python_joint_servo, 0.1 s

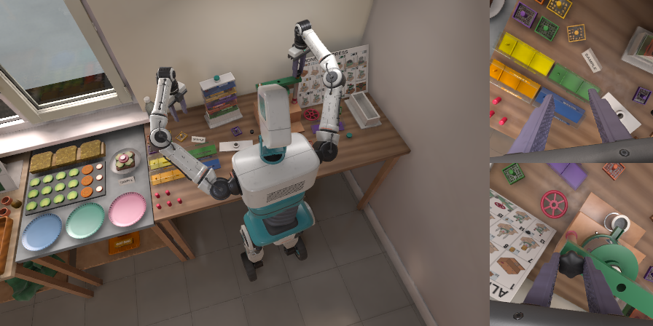R joints 131 29 -133 44 -52 103 167, 558 -368 328, 0 0 -100, -32 95 0, 36. L joints 124 35 -107 62 113 -106 -119, 538 293 308, 0 0 -100, 56 -83 0, 53. Torso joints 387. Base. Camera -533 294 1391, 52 -15 -84, -36 -93 -5
right.servo_j([2.291, 0.507, -2.321, 0.761, -0.910, 1.799, 2.907])
right.gripper.move(0.036)
left.servo_j([2.162, 0.610, -1.860, 1.085, 1.965, -1.848, -2.086])
left.gripper.move(0.053)
torso.move(0.387)
base.move(0.000, 0.000, 0.000)

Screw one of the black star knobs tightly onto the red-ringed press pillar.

right.servo_j([2.290, 0.505, -2.323, 0.758, -0.907, 1.799, 2.944])
right.gripper.move(0.046)
